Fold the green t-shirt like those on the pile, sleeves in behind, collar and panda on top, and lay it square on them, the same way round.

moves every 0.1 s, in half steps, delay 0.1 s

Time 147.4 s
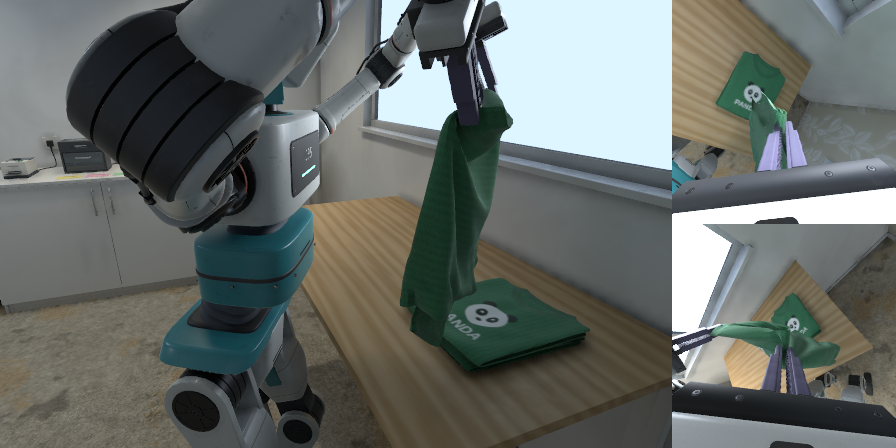C519 R547508384539576552466564431008e477502308 L577509444536591478578458454007e532487519

B503500502
B502500502
hold
hold
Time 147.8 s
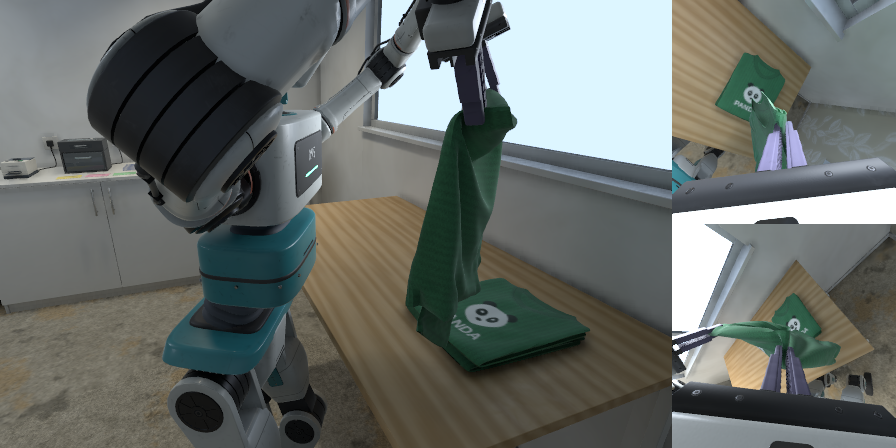C519 R549508385538576552466564431008e479502308 L579509444537591479578458455007e533487520

hold
hold
R500500500 L500500500
hold
hold
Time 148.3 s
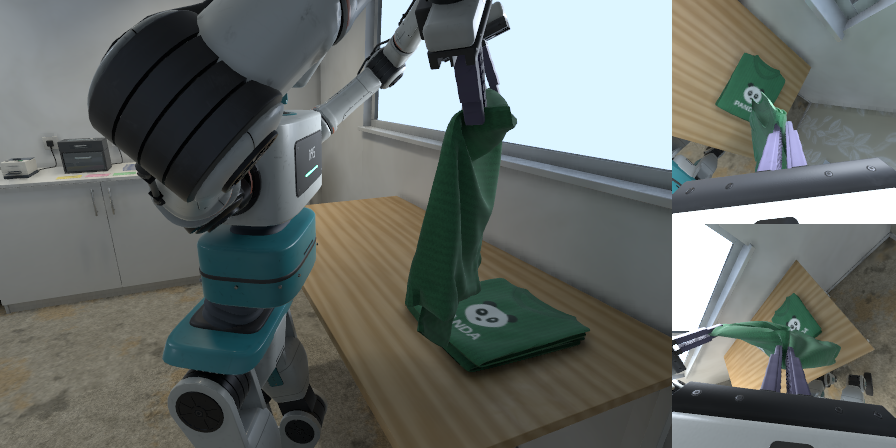C519 R548508385538576552466564431008e479502308 L579509444537591479578458455007e533487520

hold
hold
hold
hold
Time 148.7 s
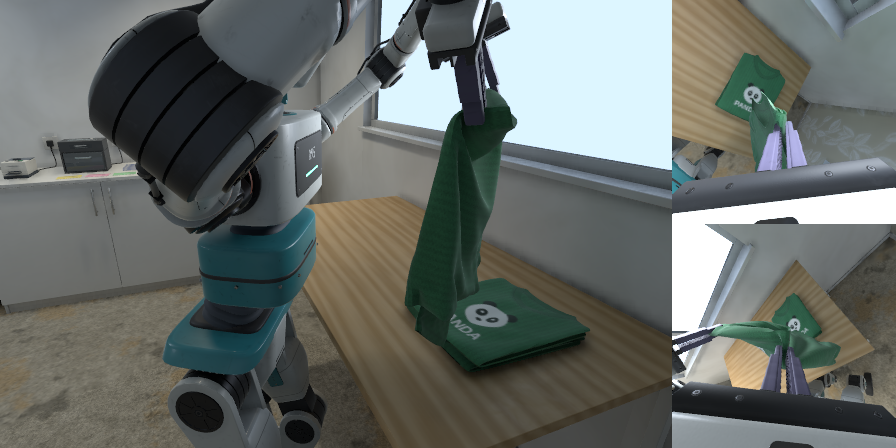C519 R548508385538576552466564431008e479502308 L579509444537591479578458455007e533487520

hold
hold
hold
R500500500
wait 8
R504500502500502500500 L512498500501502497500
R508500507500506500500 L521498500502504496500
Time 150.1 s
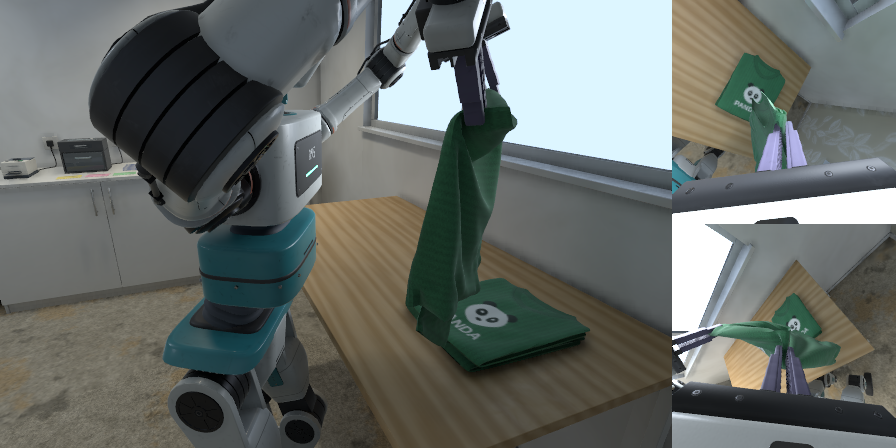C519 R549508385538576552466564431008e479502308 L579509444537590479578457454007e533487520

R510502510499508498500 L528498500503506494500
R510502510499510498500 L532498500503506494500
R511502512499510498500 L536496498500506493500
R514502513497512499500 L538496499502508492500
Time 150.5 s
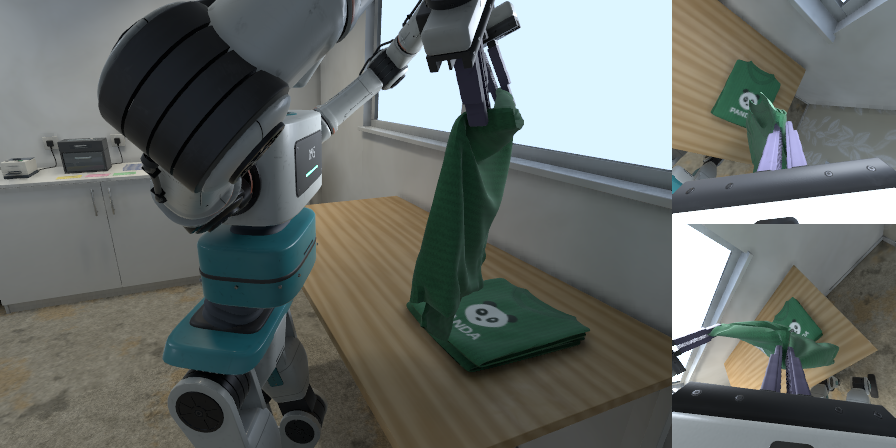C519 R551509387542576549462564433008e480501309 L585509444539589479574456450007e534487518

R517502513497512499500 L540496498501510490500
R516502516500512500500 L542496497501510490500
R518502515500514500500 L546496497501510490500
R518502515497516499500 L545496495503510489500
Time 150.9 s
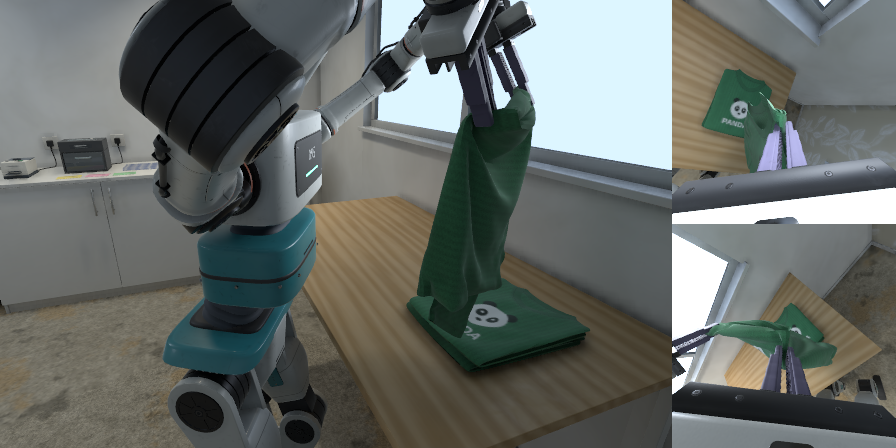C519 R555509391547577544456563436008e482498311 L594508444543587477567452444007e536489516

R519502517497516499500 L547494494502510487500e502500492
R520504519499516498500 L547494494500510488500
R520504519499516498500 L549494493500510488500
R519504517497516499500 L550496490499510487500
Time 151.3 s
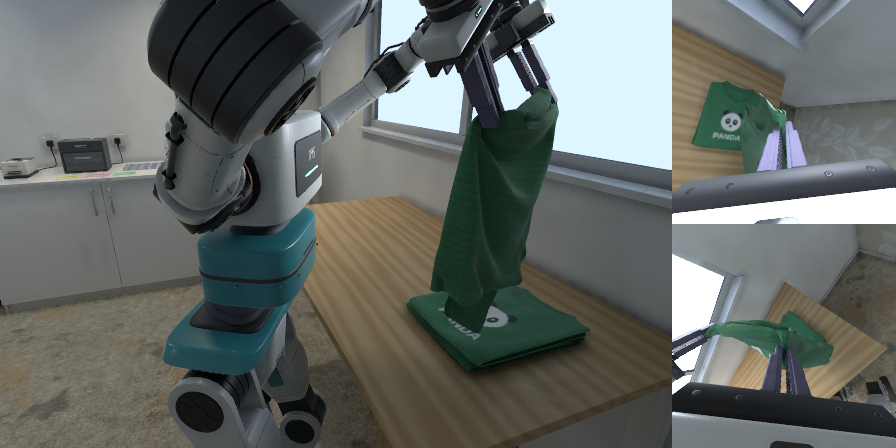C519 R559510395552577537449563441008e485494315 L605507443548584474559448438007e537490514

R520504519497516499500 L547494489499510487500
R520502519497518499500 L545494490499510487500
R522502518499516498500 L544494489498510488500
R521502516499516498500e510476526 L544494489499510489500
